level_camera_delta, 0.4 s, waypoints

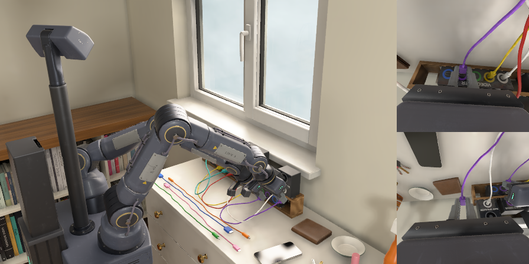R 257 778 1233, 46 84 30, -54 0 84, 13. L 212 879 1413, 46 84 30, -54 0 84, 17. Base. Camera 927, -2 39 92, 100 4 0

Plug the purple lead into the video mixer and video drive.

R500500500500500500488 L507500505500500500483 B500500500
